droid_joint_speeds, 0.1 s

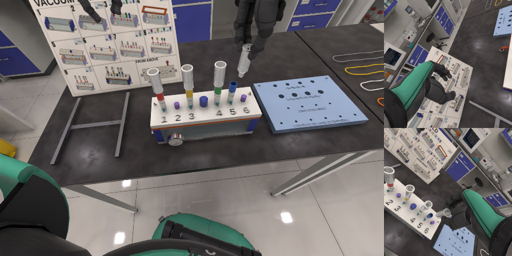R joints 124 36 -90 114 84 -69 51, 470 16 1057, 1 1 -100, 85 53 2, 16, tips 15 30 124, 24 61 125, 6 61 126, -10 43 58, -21 41 52. L joints 138 80 -103 104 99 -75 5, 507 352 1087, 0 0 -100, -94 34 0, 36, tips 15 -21 124, 24 -72 125, 7 -73 125, -10 -40 66, -22 -39 59. Torso joints 196. Base. Head 17 46. Camera 154 24 1231, 52 21 -83, 29 -96 -5

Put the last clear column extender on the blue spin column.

[0.04, 0.00, -0.02, 0.05, -0.01, 0.06, 0.10, 0.98, 0.000, 0.000, 0.000, 0.000, 0.000, 0.000, 0.000, 0.000, 0.000, 0.000, 0.000, 0.000, 0.000, 0.000, 0.000, 0.01, 0.00, 0.01, -0.01, 0.01, -0.01, 0.00, 0.62, 0.000, 0.000, 0.000, 0.000, 0.000, 0.000, 0.000, 0.000, 0.000, 0.000, 0.000, 0.000, 0.000, 0.000, 0.000, -0.004, 0.000, 0.000, 0.00, 0.00, 0.00]
